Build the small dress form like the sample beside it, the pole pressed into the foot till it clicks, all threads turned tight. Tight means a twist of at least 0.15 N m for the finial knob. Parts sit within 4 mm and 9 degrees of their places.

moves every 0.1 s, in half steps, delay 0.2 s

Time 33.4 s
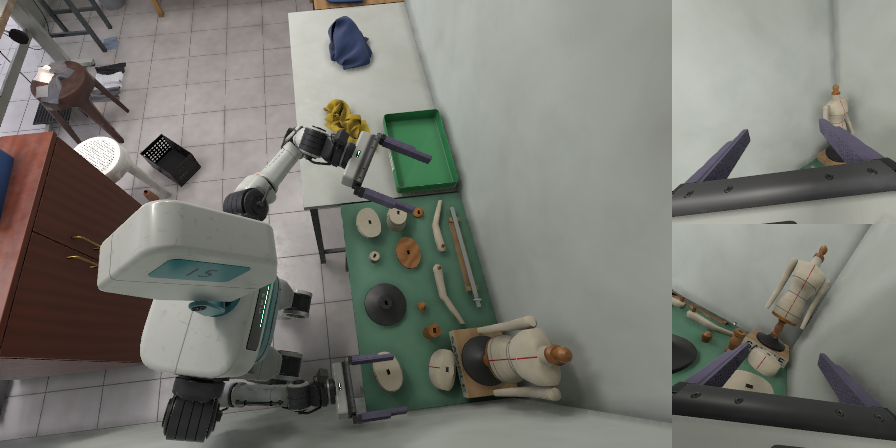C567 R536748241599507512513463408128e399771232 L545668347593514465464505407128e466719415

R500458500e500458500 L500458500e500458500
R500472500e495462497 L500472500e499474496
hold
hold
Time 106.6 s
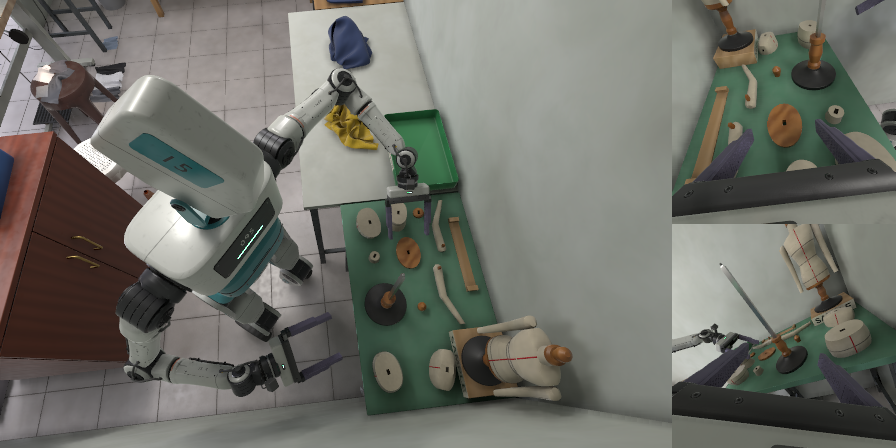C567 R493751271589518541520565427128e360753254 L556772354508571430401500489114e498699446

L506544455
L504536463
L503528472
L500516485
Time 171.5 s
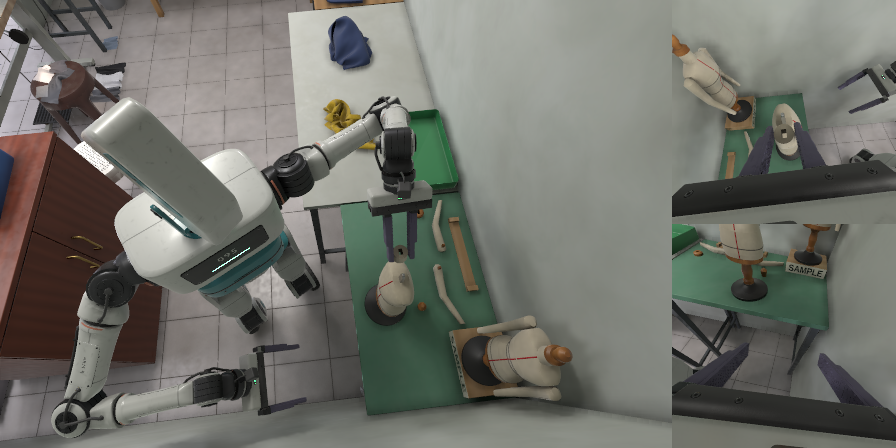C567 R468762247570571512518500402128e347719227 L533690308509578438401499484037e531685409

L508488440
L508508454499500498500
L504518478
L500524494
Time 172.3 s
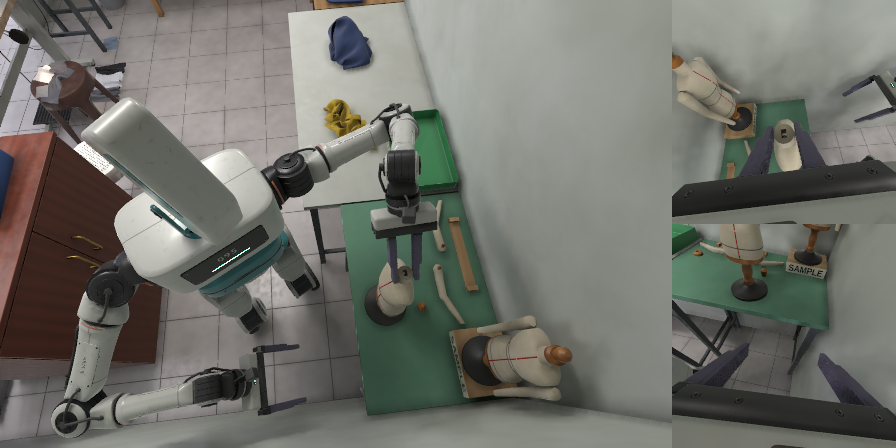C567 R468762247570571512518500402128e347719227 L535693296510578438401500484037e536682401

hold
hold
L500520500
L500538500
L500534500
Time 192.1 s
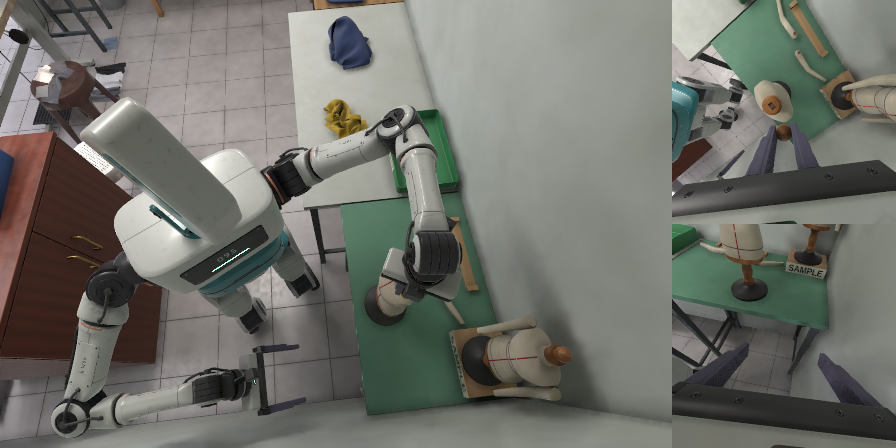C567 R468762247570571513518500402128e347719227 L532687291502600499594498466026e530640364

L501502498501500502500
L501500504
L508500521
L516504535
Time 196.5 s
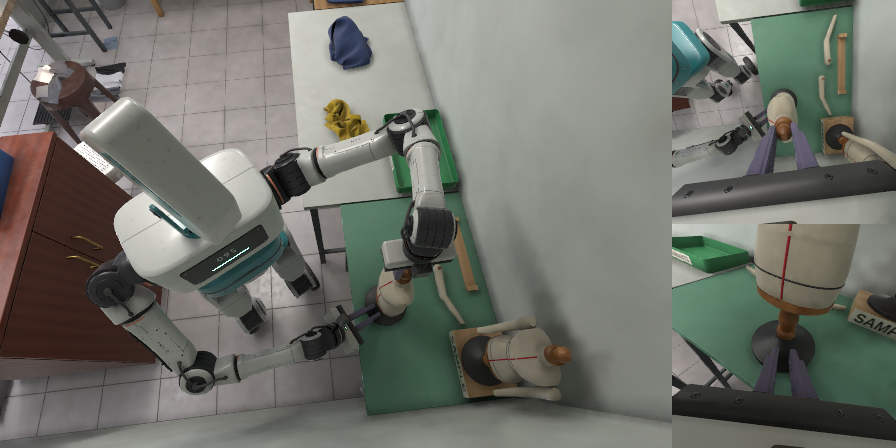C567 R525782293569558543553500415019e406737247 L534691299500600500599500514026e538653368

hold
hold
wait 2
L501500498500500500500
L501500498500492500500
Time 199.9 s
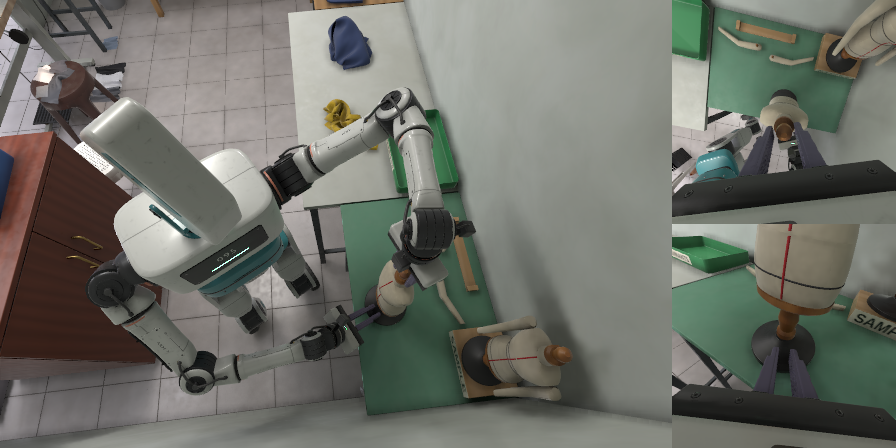C567 R525782293569558543553500415019e406737247 L534691299501600500563499422038e531642372

L502502499501436502500
L502502499501476502500
L504502501500496500500
L502500501500500500479
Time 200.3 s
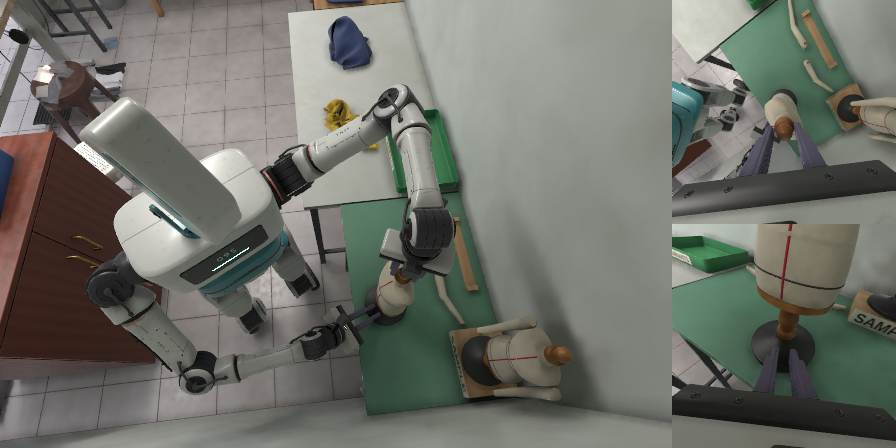C567 R525782293569558543553500415019e406737247 L534691299500600500596499471038e529640372

L502500499
hold
hold
hold
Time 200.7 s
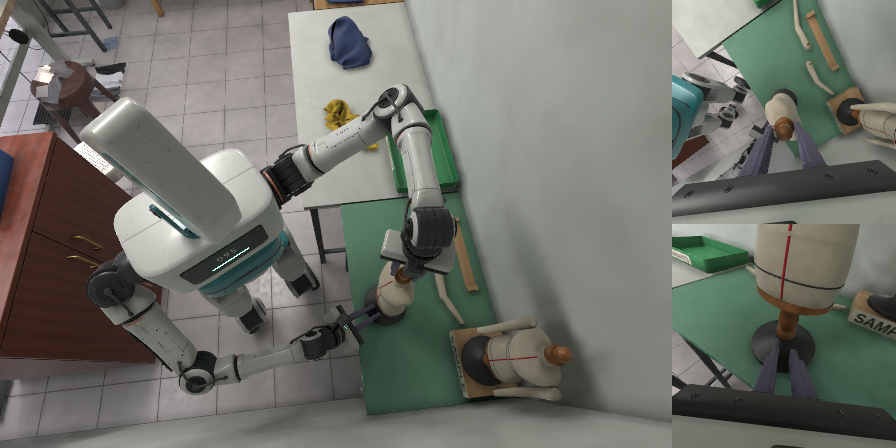C567 R525782293569558543553500415019e406737247 L534691299500600500596499472027e529640372

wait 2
L502502499500548500500
L502502499500594500500
L502502499500610500500e512516497
L500502500502610499500
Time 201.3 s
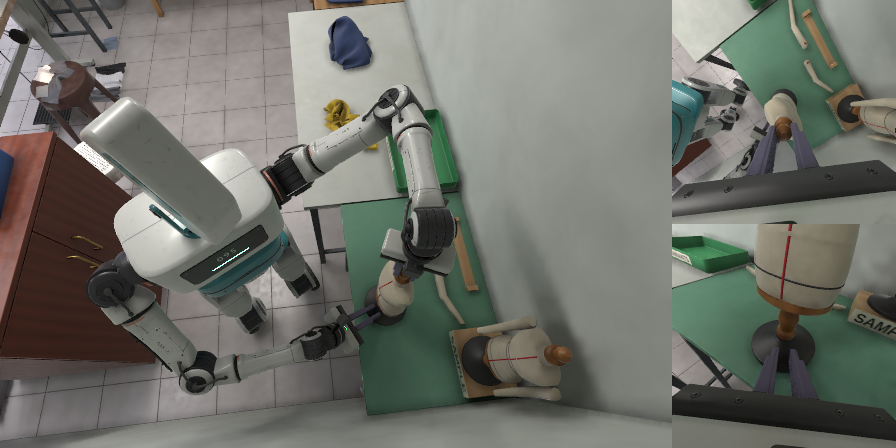C567 R525782293569558543553500415019e406737247 L534691299500600500586499450026e531642372

L500502500502610499500
L500502500500612500500
L500502500500612500500e510514497
L500502500500610500500
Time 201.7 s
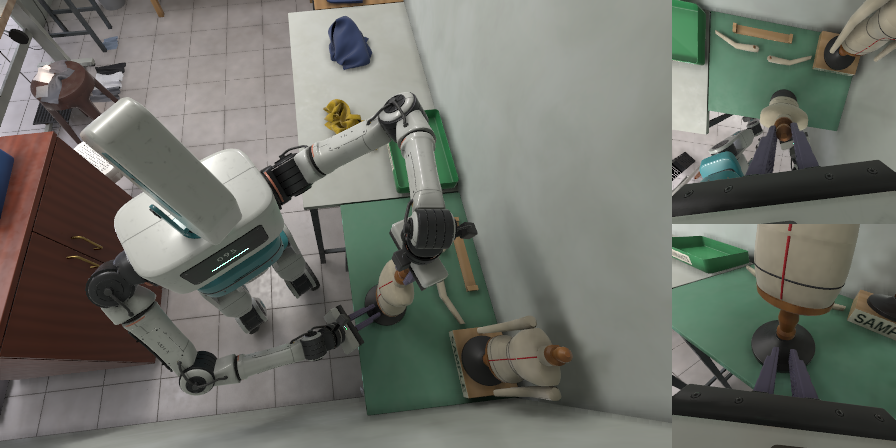C567 R525782293569558543553500415019e406737247 L534691299501600500521500402026e534646371

L500502500500610500500
L500502500502612499500
L500502500502612499500e505510496
L500502500502610499500
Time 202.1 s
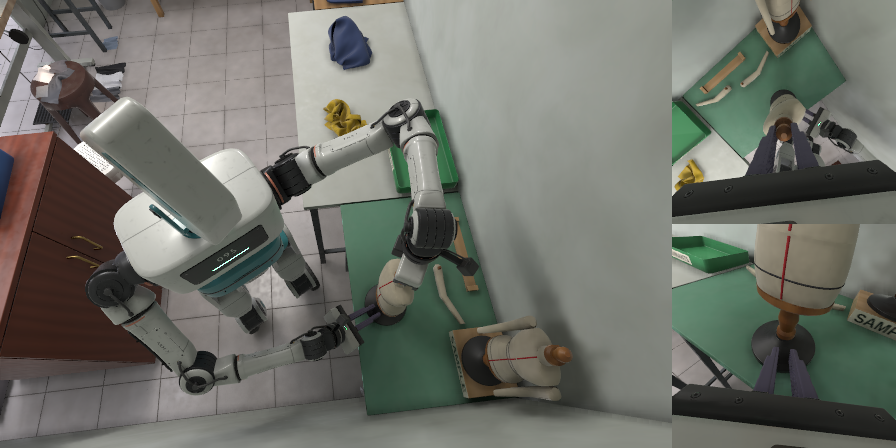C567 R525782293569558543553500415019e406737247 L534691299500600499442500419026e536649370

L500502500502610499500
L501502502502612499500e502504499
L502502501500612500500e497494503
L502502499501612498500
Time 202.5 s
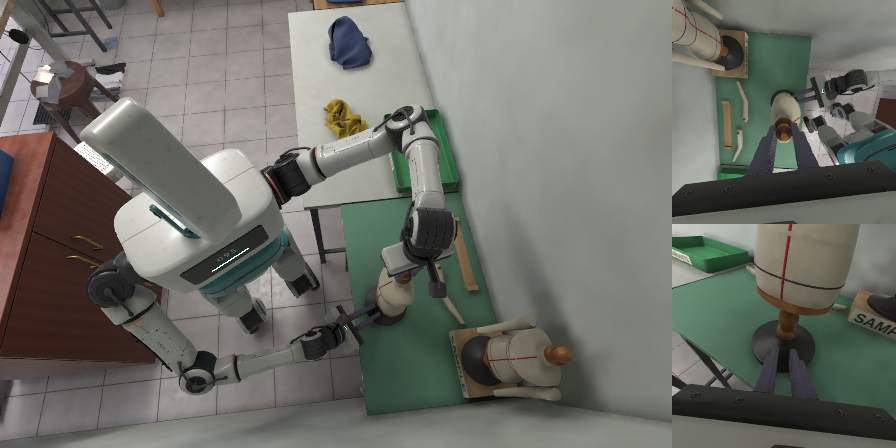C567 R525782293569558543553500415019e406737247 L534691299500600500401500489026e537651369

L502502499501610498500e501502498
L502502499500610500500e499498502
L502502501500612500500
L502502499500612500500e499498502
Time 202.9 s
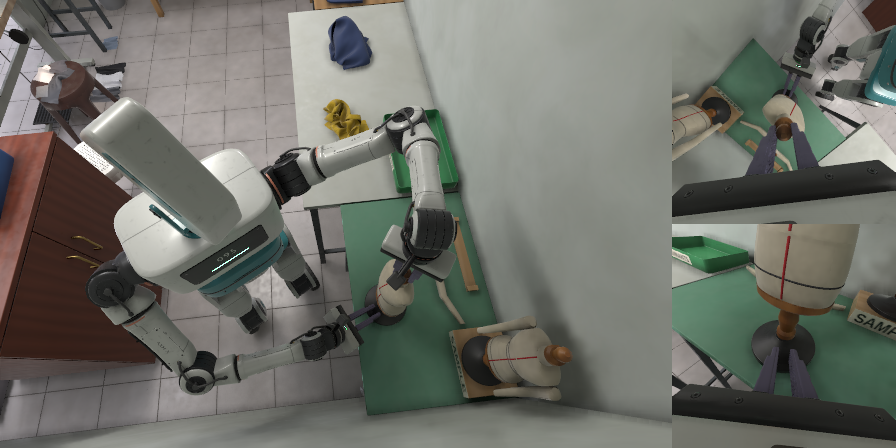C567 R525782293569558543553500415019e406737247 L534691299500600500425500566026e536651369

L502502499499610498500
L502500499499610498500e502504499
L502500499500612500500e498496501
L502500499500612500500
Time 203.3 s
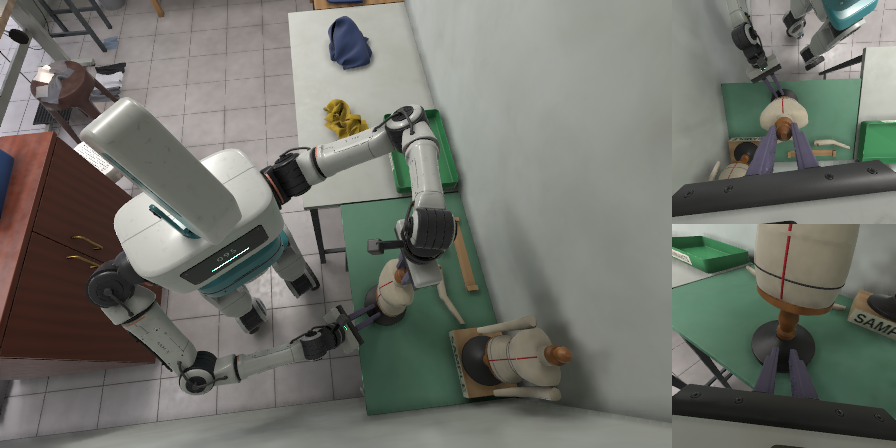C567 R525782293569558543553500415019e406737247 L534691299500600500509500600026e537652369

L502500499502610499500e503506497
L502500499502610499500
L502500499501612498500e505508495
L502500499501604498500
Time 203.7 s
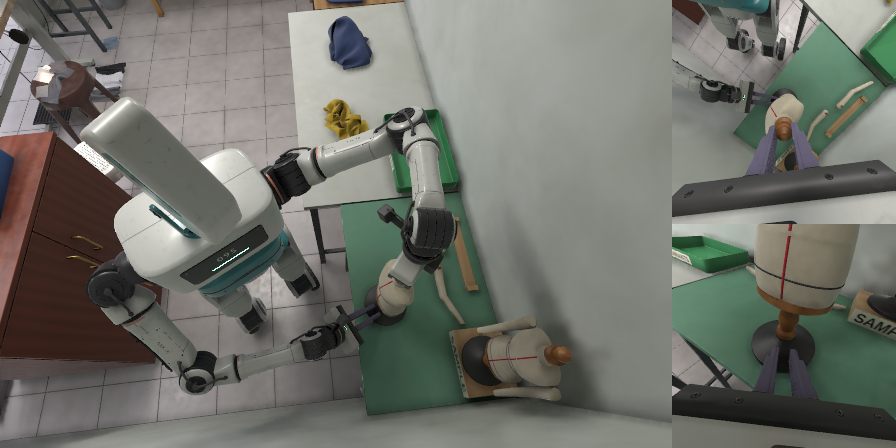C567 R525782293569558543553500415019e406737247 L534691299500600499573500568026e537653369

L502500499500564500500
L502500499500522500500
hold
hold
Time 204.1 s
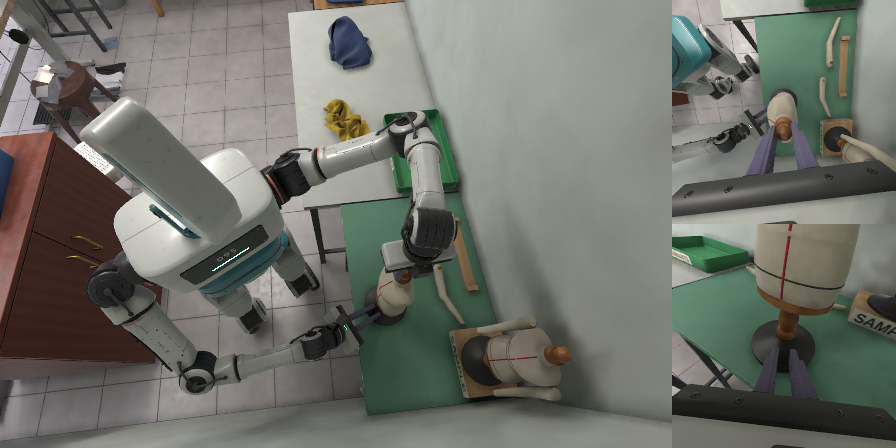C567 R525782293569558543553500415019e406737247 L534691299500600499599500515026e538654368

L502500499500500500512
hold
hold
hold
hold
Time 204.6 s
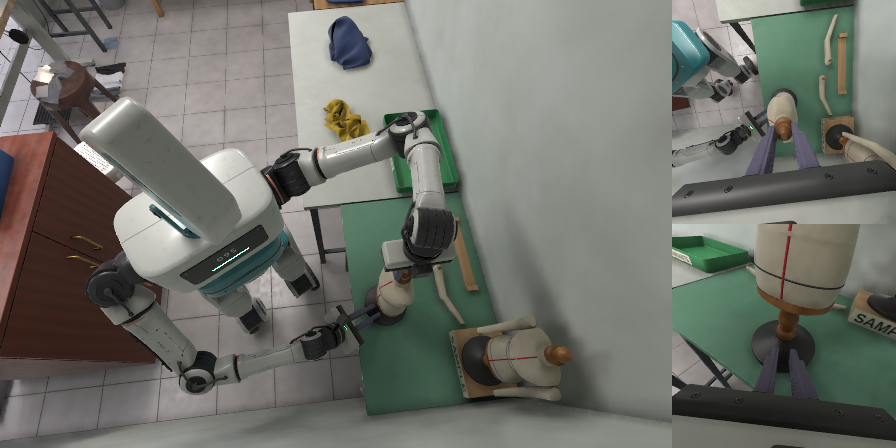C567 R525782293569558543553500415019e406737247 L534691299500600499599500515038e538654368

L502502499
L502502499500476500500
L502502499500432500500e493488504
L502502499500400500500
L502500499500390500500e486474510
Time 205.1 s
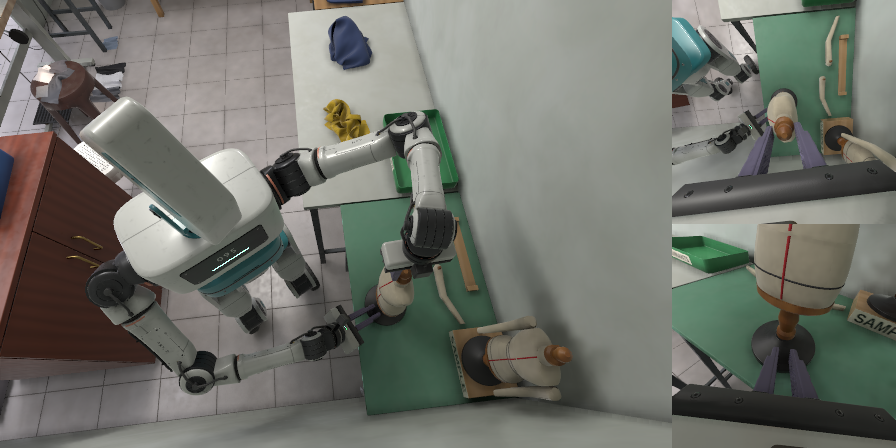C567 R525782293569558543553500415019e406737247 L534691299501600500593500537038e538653368

L502502499498388501500e485470513
L502500501498388501500
L502502501499390502500e491486505
L502502499499390502500
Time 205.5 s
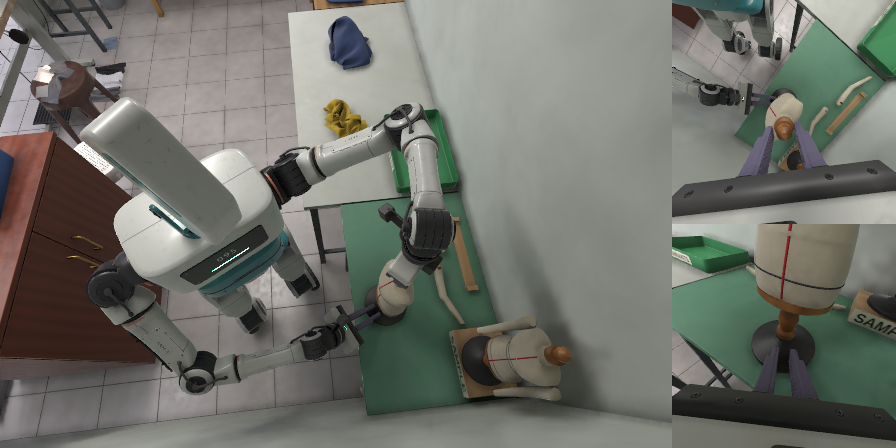C567 R525782293569558543553500415019e406737247 L534691299501600499544500590038e535648370

L502500499500390500500
L504500499500390500500e490484503
L504502499499388502500
L502502499499388502500
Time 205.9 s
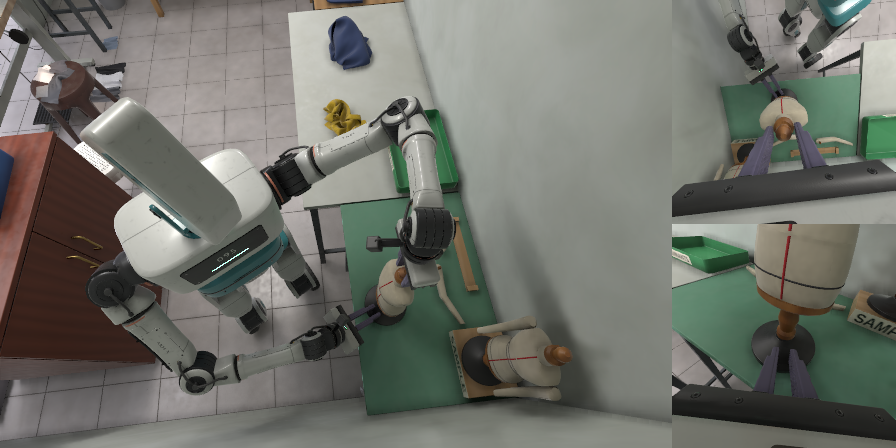C567 R525782293569558543553500415019e406737247 L534691299501600500464500593038e533645371

L502502499500390500500
L502500499500390500500e487482504
L502500499498390501500
L502502501498388501500e501500502
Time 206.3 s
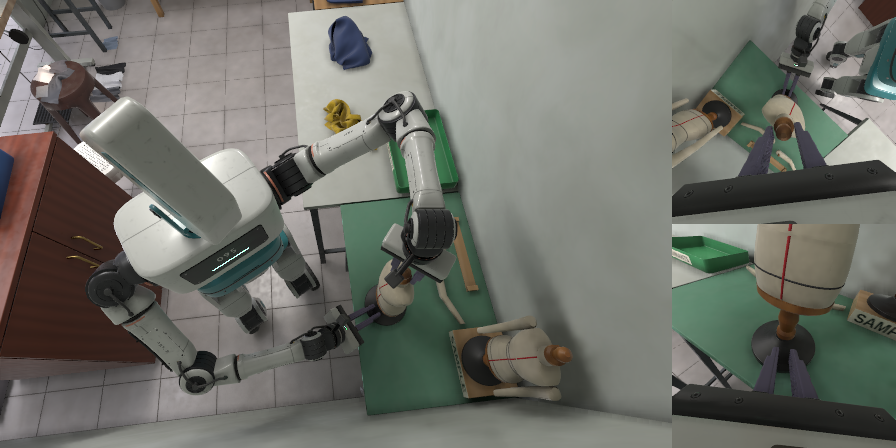C567 R525782293569558543553500415019e406737247 L534691299501600500407501535038e531642372

L502502499500388500500
L504502499500390500500e500500500
L502502499498390501500e502504499
L502502501499390502500
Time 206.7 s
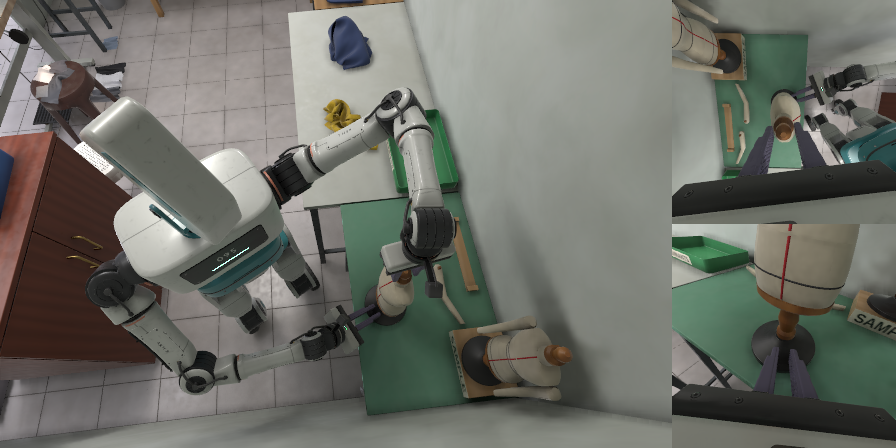C567 R525782293569558543553500415019e406737247 L534691299501600500416501445038e530641372

L502502499501390502500e502502499
L502500499500388500500
L502502499500388500500e502502499
L502500499500390500500
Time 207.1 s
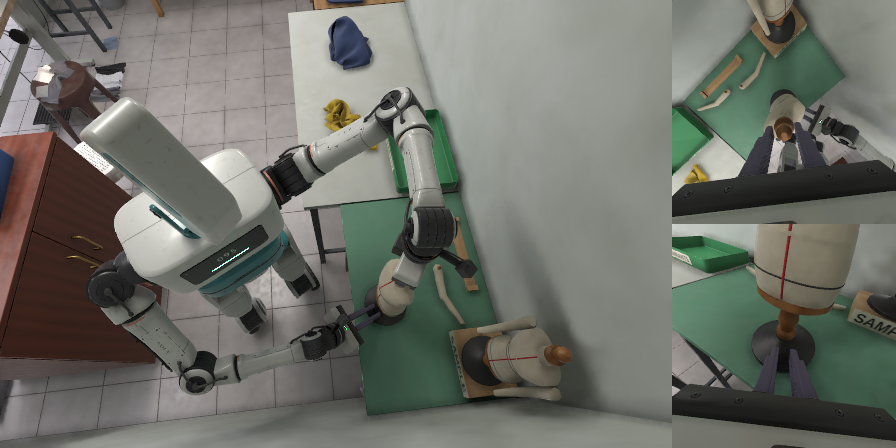C567 R525782293569558543553500415019e406737247 L534691299500600500484500401038e531642372

L504502499500390500500e502504499
L502502499498388501500
L502502501499388502500
L502500499501390502500
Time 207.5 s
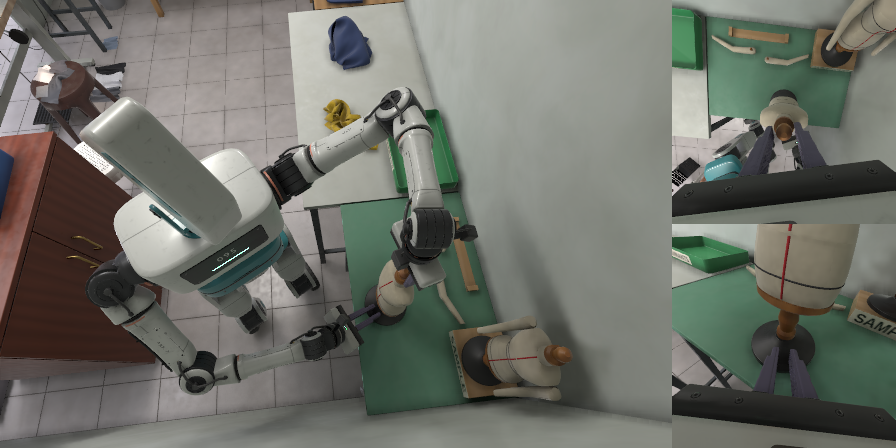C567 R525782293569558543553500415019e406737247 L534691299501600500554499416038e531642372

L502500499500414500500e499498498
L502502499500458500500
hold
hold
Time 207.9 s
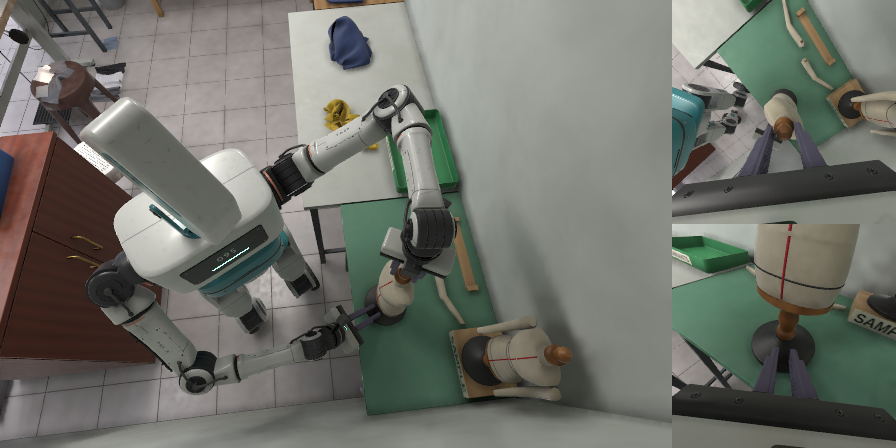C567 R525782293569558543553500415019e406737247 L534691299501600499596499470038e530641372

L502500499500500500479
hold
hold
hold
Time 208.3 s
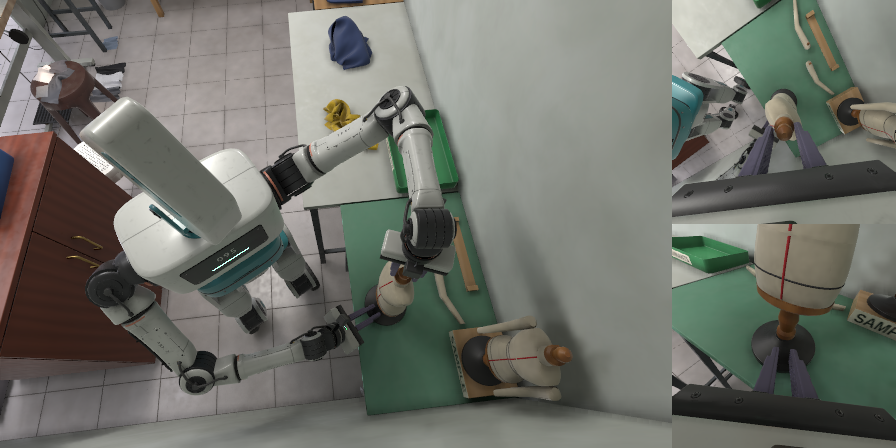C567 R525782293569558543553500415019e406737247 L534691299501600500596499472027e530641372

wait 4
L502502499500548500500
L502502499500594500500
L502502499502610499500
L502502499502610499500
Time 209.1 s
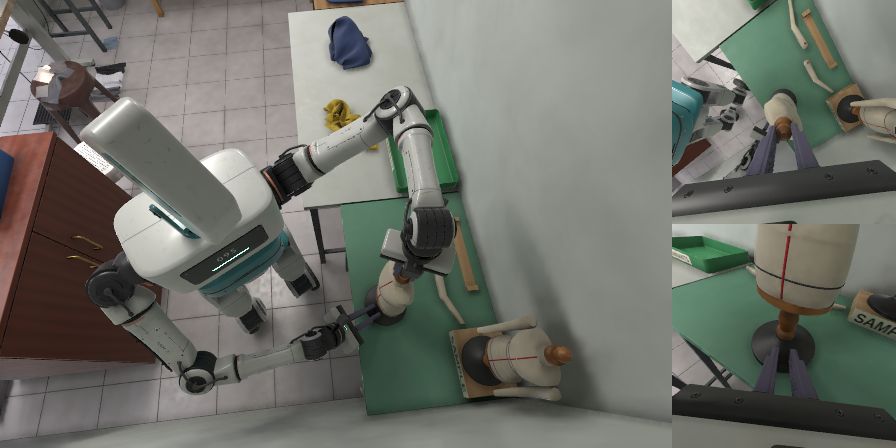C567 R525782293569558543553500415019e406737247 L534691299501600499581499441027e532643372

L502502499500610500500e507512496
L500502500500610500500
L500502500502612499500
L502502499502612499500
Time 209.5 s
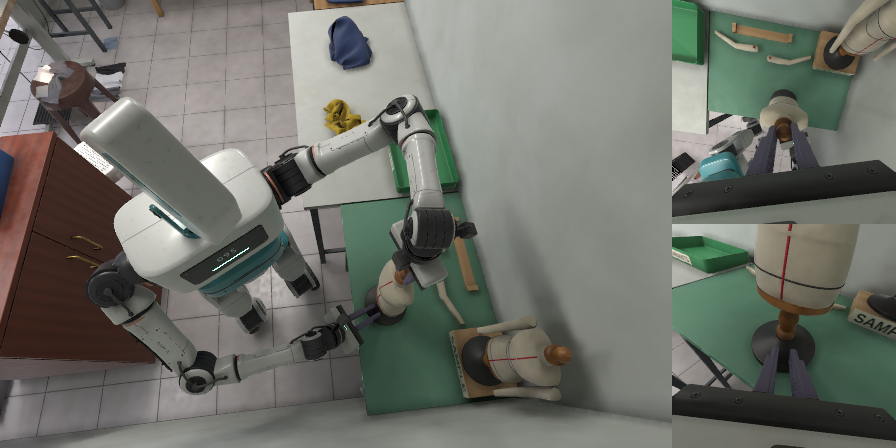C567 R525782293569558543553500415019e406737247 L534691299501600499521499402027e534646371

L502502499502610499500e507512496
L500502500502610499500
L500502500502612499500
L502500499502612499500e507510494
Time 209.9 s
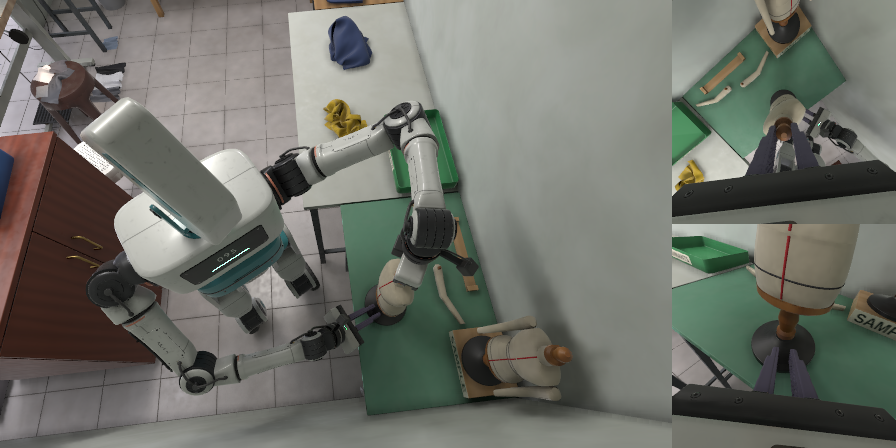C567 R525782293569558543553500415019e406737247 L534691299500600499442500419027e536650370

L502500499502610499500e498496501
L500500500502610499500
L502500499501612498500e501504498
L502500499499612498500e499496502
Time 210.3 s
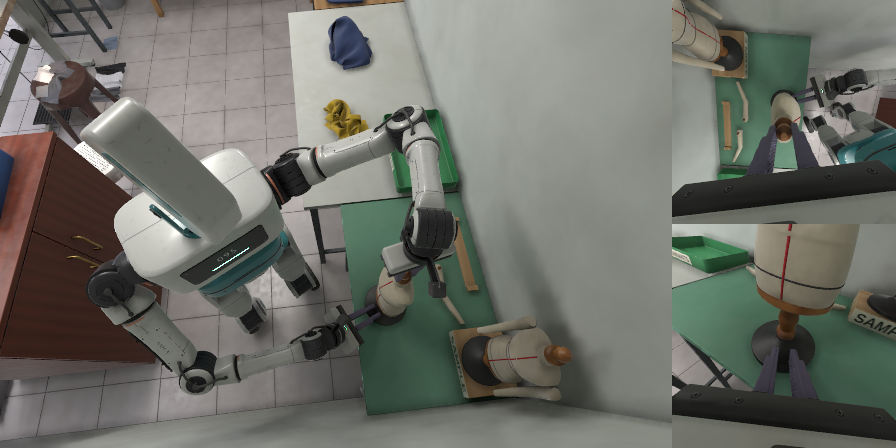C567 R525782293569558543553500415019e406737247 L534691299500600500401500488027e537651369

L502500499499610498500
L502500499499610498500e501504498
L502500499499612498500e497496503
L502500499499612498500
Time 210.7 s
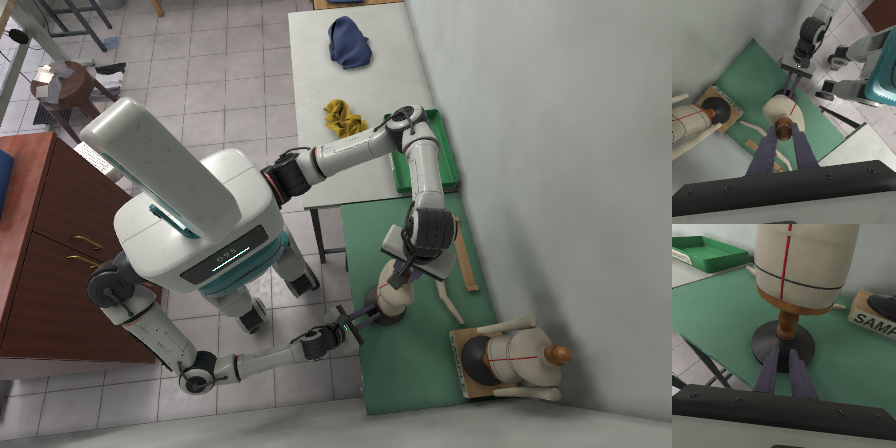C567 R525782293569558543553500415019e406737247 L534691299500600500425500566027e537652369

L502500499499612498500e502502499
L502500499500610500500e497494503
L502500499500610500500
L502500499499612498500e501502498
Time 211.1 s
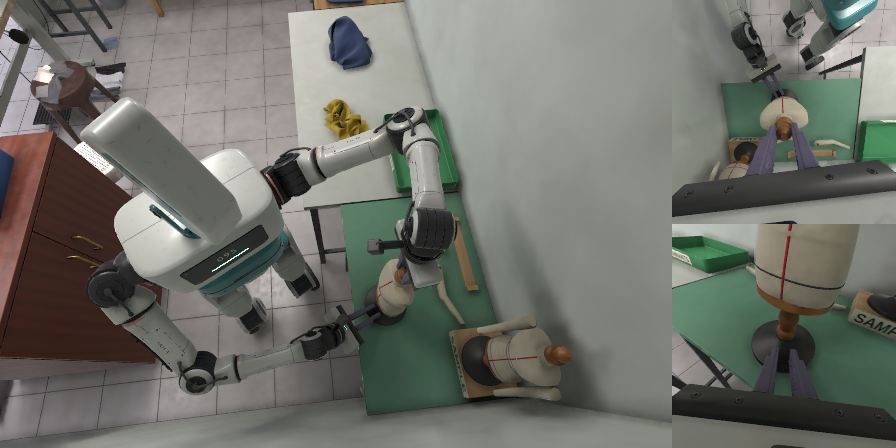C567 R525782293569558543553500415019e406737247 L534691299500600500499500600027e537651369

L502500499499612498500e496492501
L502500499499610498500
L502500499502610499500
L502500499502604499500e504508493
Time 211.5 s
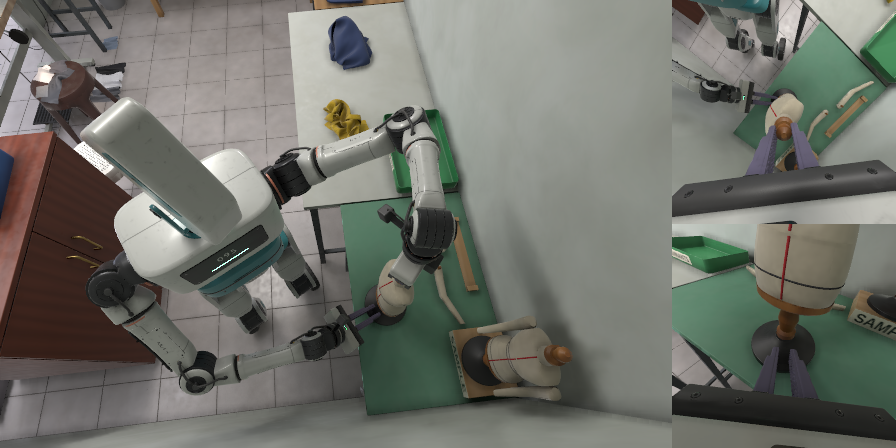C567 R525782293569558543553500415019e406737247 L534691299500600499580500560027e537651369

L502500499499566498500
hold
hold
hold
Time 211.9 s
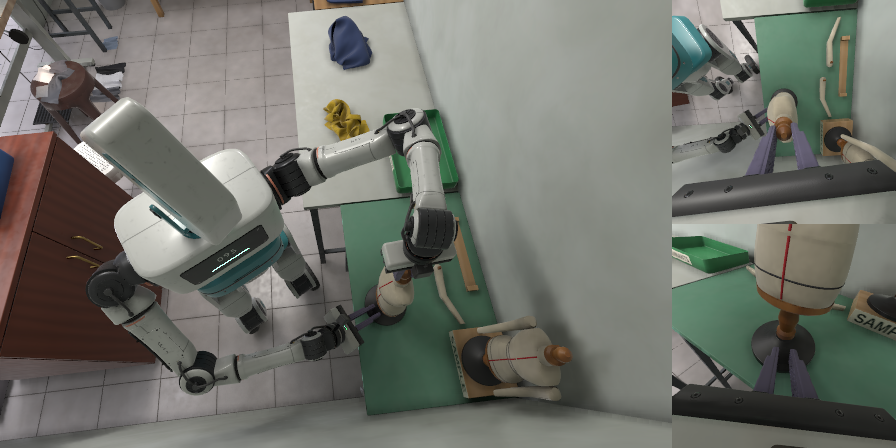C567 R525782293569558543553500415019e406737247 L534691299500600499599500514027e538653369

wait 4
L502500499502500499512
hold
hold
hold
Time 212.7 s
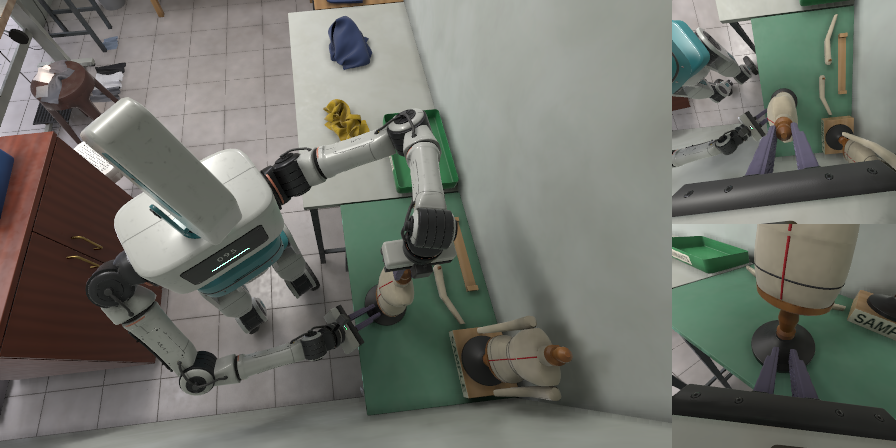C567 R525782293569558543553500415019e406737247 L534691299500600500599500514027e537653368

hold
hold
L504502499500476500500
L504502499498432501500
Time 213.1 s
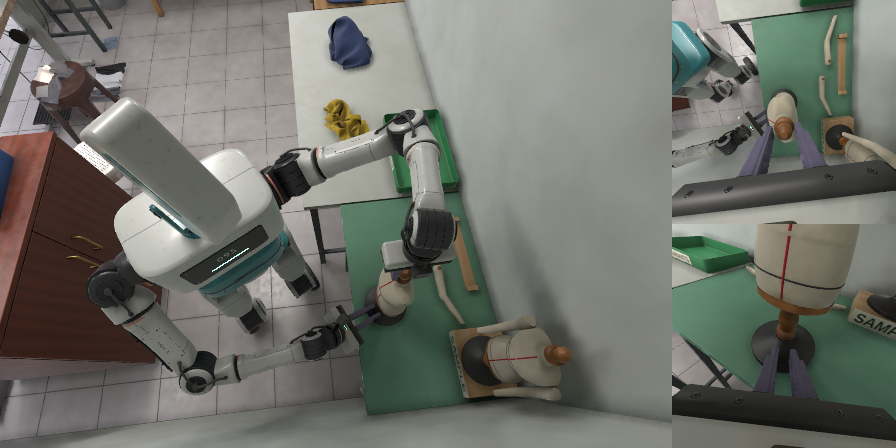C567 R525782293569558543553500415019e406737247 L534691299500600500599500514039e537653368

L502502499498400501500e494488508
L502502501500390500500
L502502501500388500500
L502502499499388502500e491486507
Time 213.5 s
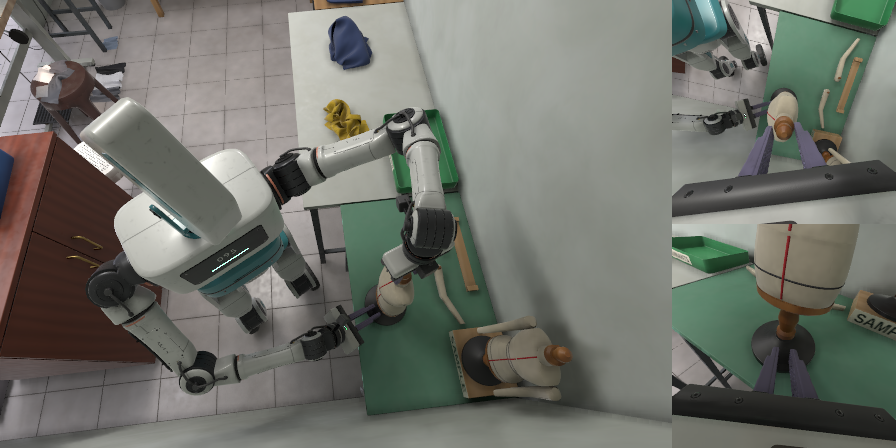C567 R525782293569558543553500415019e406737247 L534691299501600500570500571039e536651369

L502502499499390502500
L502500499500390500500
L502502499500390500500e491484505
L502502499498388501500
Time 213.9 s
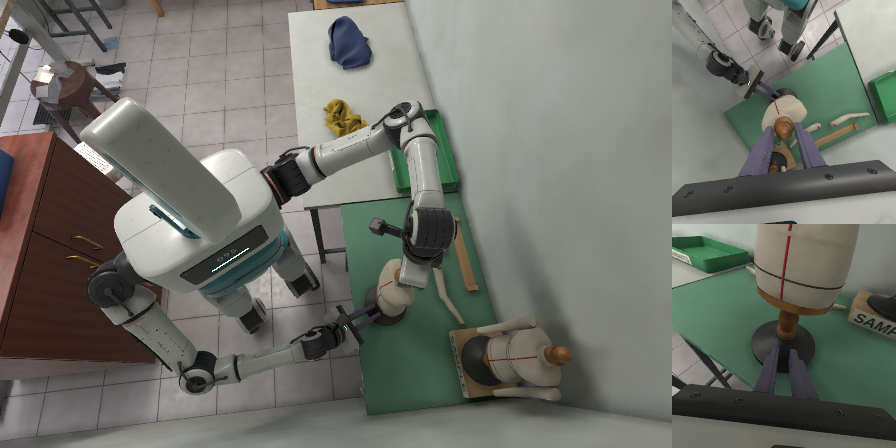C567 R525782293569558543553500415019e406737247 L534691299501600500494500600039e535648370

L502500499498388501500e490484507
L502500499499390502500
L502502499501390502500e487482506
L504502499500390500500
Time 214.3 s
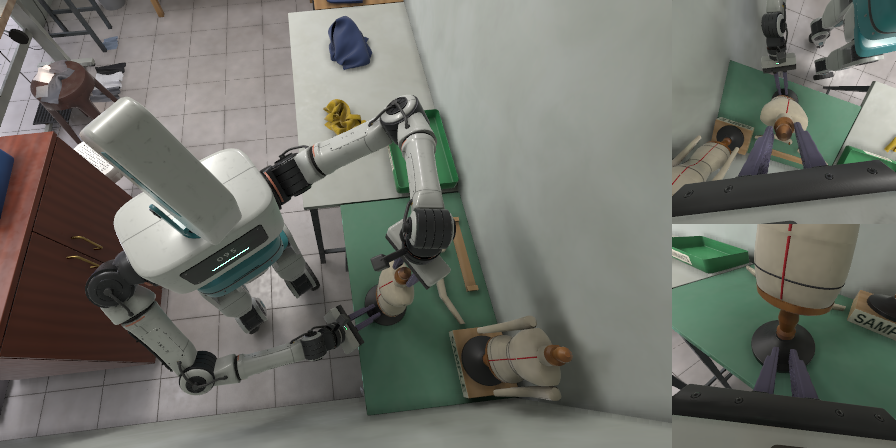C567 R525782293569558543553500415019e406737247 L534691299501600500429501570039e533645371

L502500499500390500500
L502500501498388501500e497498503
L502502499498388501500
L502502499498390501500e502502499
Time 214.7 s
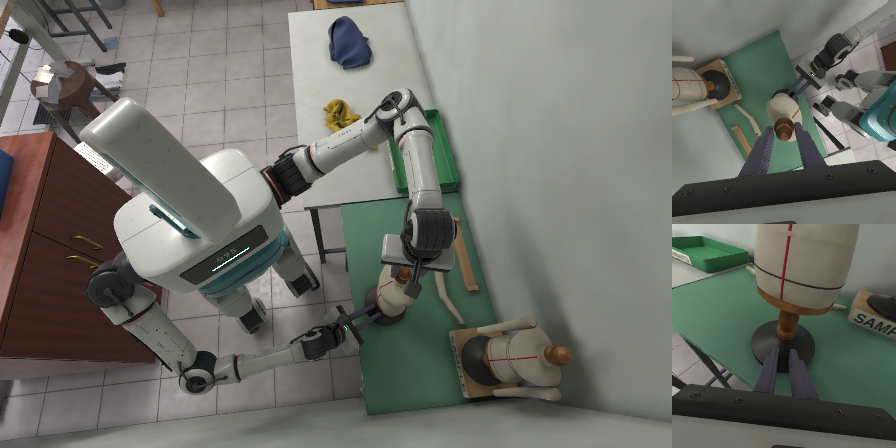C567 R525782293569558543553500415019e406737247 L534691299501600500400501495039e531642372

L502500499500390500500
L502502501501390502500e504504499
L502502499498388501500
L504502499500388500500e502502499
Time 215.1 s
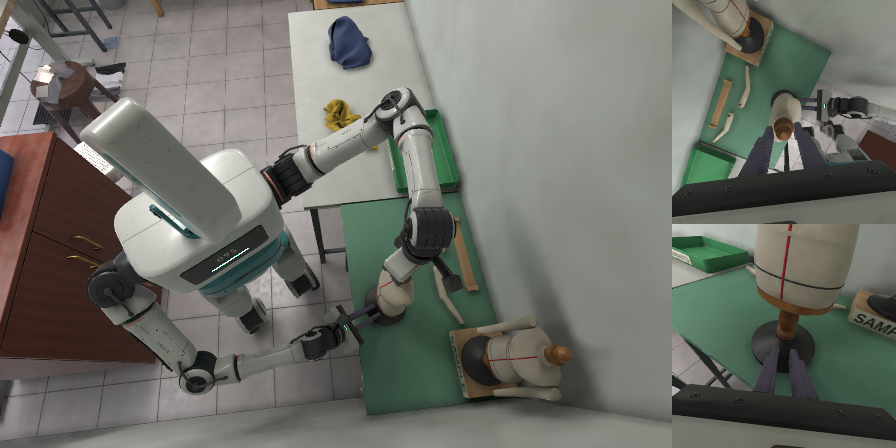C567 R525782293569558543553500415019e406737247 L534691299501600500437500422039e531642372

L502500499500390500500
L502502499501390502500e502504499
L502502499498390501500
L504502499498388501500e502504499
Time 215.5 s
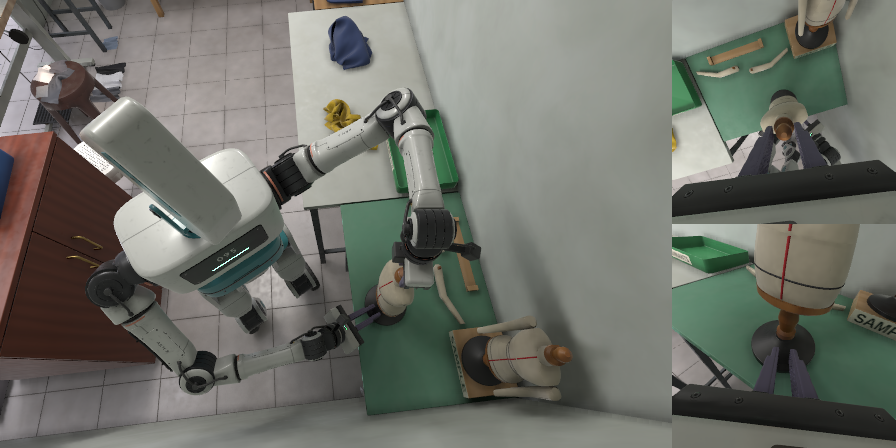C567 R525782293569558543553500415019e406737247 L534691299501600500515500401039e531642372

L502500499500388500500
L502502501501390502500
L502500499501414502500
L502500499500458500500
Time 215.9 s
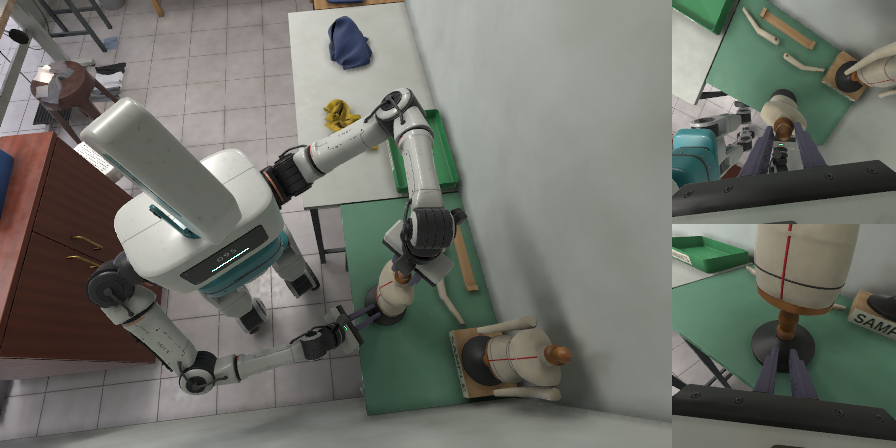C567 R525782293569558543553500415019e406737247 L534691299501600500589499454039e530641372

hold
hold
L502502499500500500479
hold
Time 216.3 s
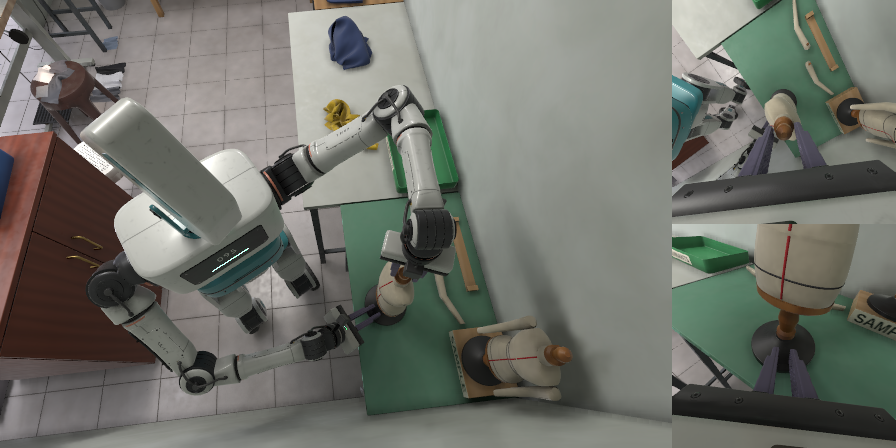C567 R525782293569558543553500415019e406737247 L534691299501600500596499472039e529640372

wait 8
L502502501
hold
hold
L502502501501548502500
L502502501501594502500
